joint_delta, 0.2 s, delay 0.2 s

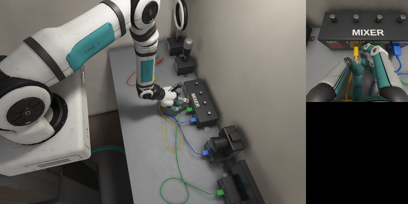R joints -34 80 104 32 -50 146, 550 207 47, 73 0 -68, -55 -59 -59, 23, tips 0 16 125, 32 -13 151, 12 17 147, 13 -17 91, -20 -7 146. Torso joints 956. Base. Camera 291 -268 936, 11 49 -87, 97 -23 0

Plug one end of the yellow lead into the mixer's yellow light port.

R501496506495498506502t500503496i499501500m500500500r499500502l500500500 B500500500
